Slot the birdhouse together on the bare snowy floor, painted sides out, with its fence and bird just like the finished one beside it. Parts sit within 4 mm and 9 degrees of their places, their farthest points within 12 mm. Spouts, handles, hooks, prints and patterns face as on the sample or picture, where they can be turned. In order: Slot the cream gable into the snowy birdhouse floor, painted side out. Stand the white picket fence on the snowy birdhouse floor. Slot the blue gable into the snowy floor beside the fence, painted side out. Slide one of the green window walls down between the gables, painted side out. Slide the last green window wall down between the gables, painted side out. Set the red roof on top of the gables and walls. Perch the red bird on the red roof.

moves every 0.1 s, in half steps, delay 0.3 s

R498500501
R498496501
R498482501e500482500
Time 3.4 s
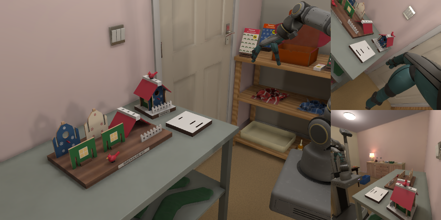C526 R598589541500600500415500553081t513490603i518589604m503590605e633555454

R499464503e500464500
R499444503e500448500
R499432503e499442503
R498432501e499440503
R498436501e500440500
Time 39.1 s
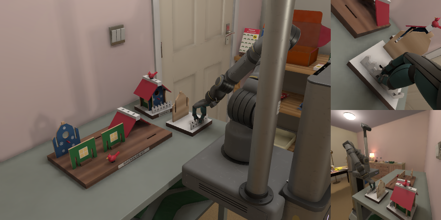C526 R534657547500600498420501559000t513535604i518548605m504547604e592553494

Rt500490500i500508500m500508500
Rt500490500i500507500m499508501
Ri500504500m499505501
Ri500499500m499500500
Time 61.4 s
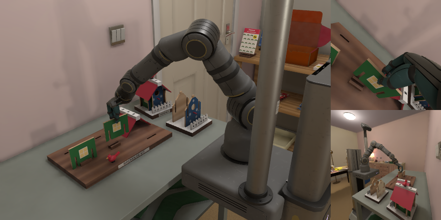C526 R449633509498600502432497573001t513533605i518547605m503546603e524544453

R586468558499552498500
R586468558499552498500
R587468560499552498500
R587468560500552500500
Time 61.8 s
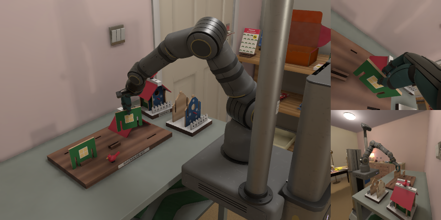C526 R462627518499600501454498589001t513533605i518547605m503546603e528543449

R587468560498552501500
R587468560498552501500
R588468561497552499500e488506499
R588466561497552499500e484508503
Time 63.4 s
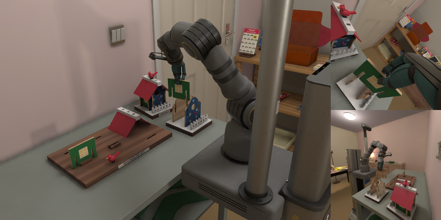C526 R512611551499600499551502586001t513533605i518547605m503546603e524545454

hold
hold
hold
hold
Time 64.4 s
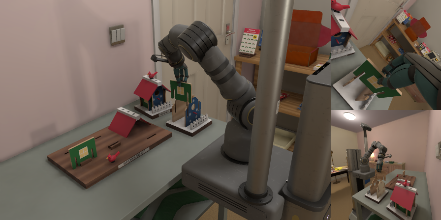C526 R514614552498600499556502583001t513533605i518547605m503546603e522546456

R501586502
R503584501
R502574499
R500564500
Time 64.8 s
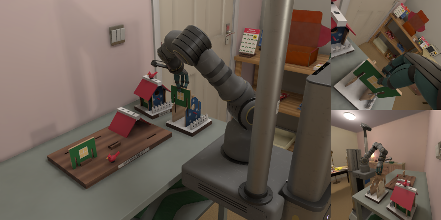C526 R514621552497600500562502579001t513533605i518547605m503546603e518549457

R500546500
Ri499494498
hold
R498510501500500500500
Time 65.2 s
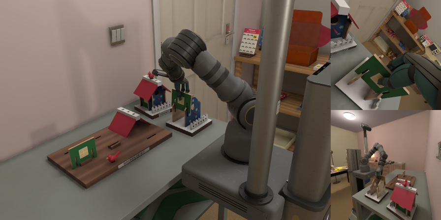C526 R514631552496600500563503578001t512533605i518547604m503546602e515552459

Rm500494497
hold
hold
R498510501
R500510500
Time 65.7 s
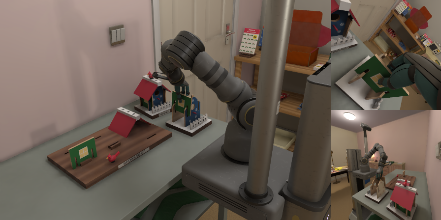C526 R514633551496600500563502578001t512533605i517547605m503546603e514553459

hold
hold
R499508503
hold
hold
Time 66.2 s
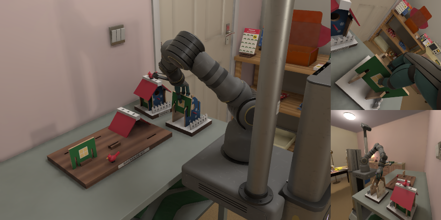C526 R514634551496600500563502578001t511533605i517547605m502546603e514553459

hold
R496508502497500495500
R495510503497498490500
R493514504497498486500
R491520504497498486500
R494528505
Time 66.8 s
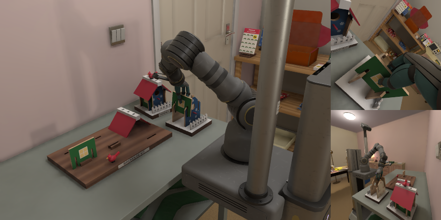C526 R514634551497600500563502578001t511533605i517547605m502546603e513553459

R496534504
R497530504498500496500
hold
hold
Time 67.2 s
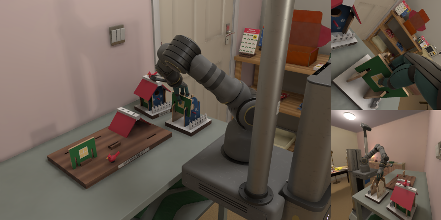C526 R514635552503600499562499578001t511533605i517547605m502546603e511556460

hold
hold
hold
R498506501
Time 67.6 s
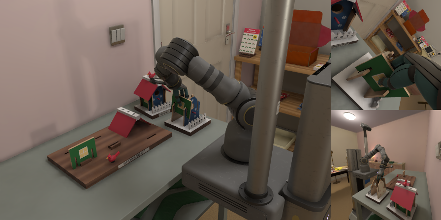C526 R514637552505600498562499578001t511533605i517547605m502546602e510558461

R496500502499500498500
R495498503497500495500
R494496505496500491500
R492496506494500487500
R490496507493500486500
R490496507493500486500
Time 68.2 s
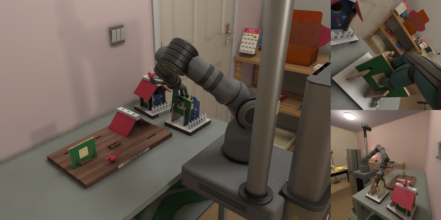C526 R514637552505600498562499578001t511533605i517547605m502546603e509558461

R490496507494500487500
hold
hold
hold
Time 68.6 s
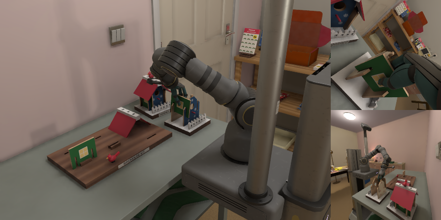C526 R513637553511599495562497578001t511533605i517547605m502547603e508560462

hold
hold
R500500500501502497500
R498502501502502495500
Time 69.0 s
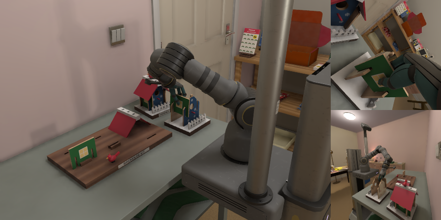C526 R512637553516598492562496578001t511533605i517547605m502547603e507562463

R498504501
R497508499502502495500
R498512501502500495500
R498516501
R498518501
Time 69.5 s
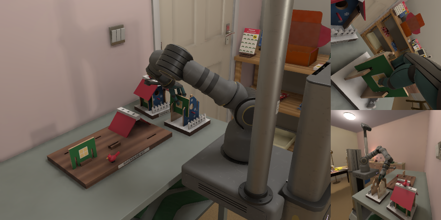C526 R511637553518598493563494578001t511533605i517547605m502547603e506563463

R498520501500500500500
R501500502
hold
hold
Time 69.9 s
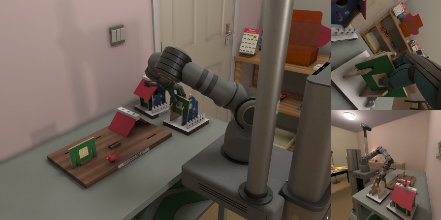C526 R511638553520598494563492578001t511534604i517547605m502547603e505564463

hold
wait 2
R500500500t501511496i500495498m501495497
Rt500503499i500499499m500498499
R501500502t500499500i500501500m500501500
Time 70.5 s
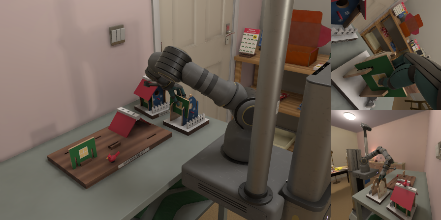C526 R511638553519598494563493578002t511533605i517548605m502548603e505564463

Rt500498500i500501500m500501500
Rt500498500i500502500m500502500
Rt500498500i500502500m500502500
Rt501492499i500506500m500507500
Rt501492500m500506501
Rt501494500m501504501
Rt501497500m501501501
hold
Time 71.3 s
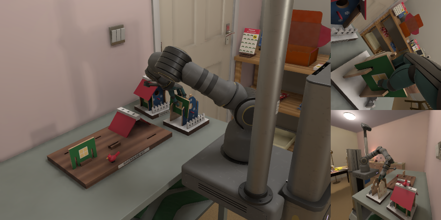C526 R511638553519598494563493578010t511529605i517552605m502551603e505564463

hold
R500498500501500502500
R502496499506500508500
R502490499512500514500
R504484500518500522500
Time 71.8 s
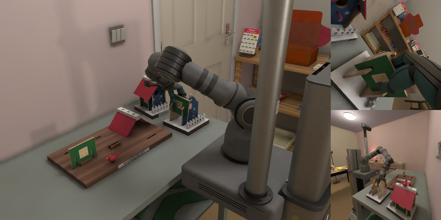C526 R511638553519598494563493578020t512523604i517555605m503555605e505564463

R503480501523500529500
R500478504526500534500
R498478505526500534500
R496480506524500531500
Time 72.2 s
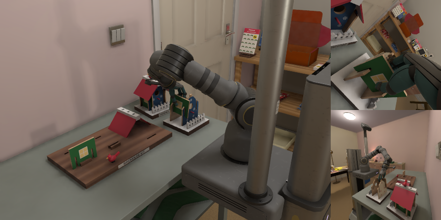C526 R511637553514599498563493577020t512523604i517555605m503555605e506562461

R496482506521500525500
hold
hold
hold
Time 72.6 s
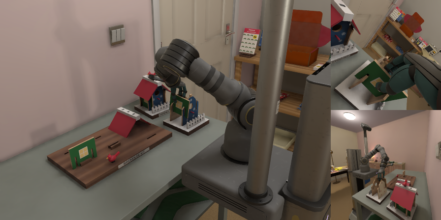C526 R510633554495599513564493576020t512523604i517555605m503555605e510558456

R501500502501500502500
hold
hold
Rt500504500i500498500m500498500
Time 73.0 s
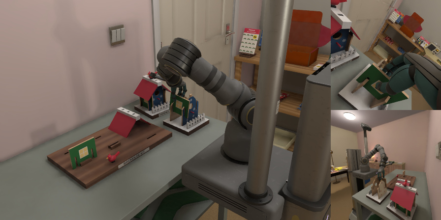C526 R510632555490598518565493576020t512523604i517555605m503555605e511556454

Rt500505500i500496500m500496500
hold
Rt500504500i500496500m500496500
Rt500504500i500496500m500496500
Rt500504500i500496500m500496500
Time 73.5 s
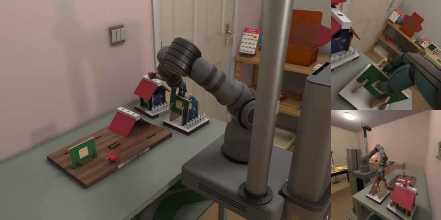C526 R510632555490598518565493576016t512525604i517554605m503553605e511556454

Rt500504500i500496500m500496500
Rt500504500i500496500m500496500
Rt500499500i500499500m500496500
Rt501509497i500494498m500498499
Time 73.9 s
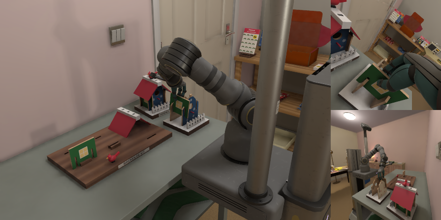C526 R510632555490598518565493576006t512530604i517549605m503549605e511556454

Rt503525488i499485493m501493496
Rt506537477i499477487m501489493
Rt506537476i499476486m501488493
Ri499475485m501487492
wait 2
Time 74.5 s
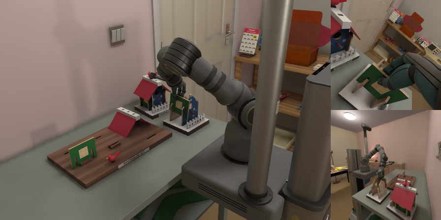C526 R510632555490598518565493576000t513534604i517546605m503546605e511556454

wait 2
R498498501499500498500
R495498503497502495500
R489498505496502488500
R487500509493502486500
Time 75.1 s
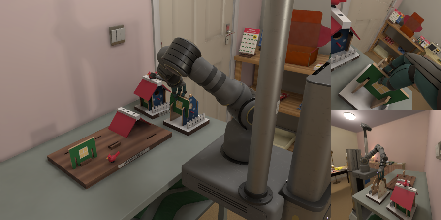C526 R510632555490598518565493576000t513534604i517546605m501545604e511556454

R487502511493500486500
R492506511492500488500
R493512508494500492500
R496518506
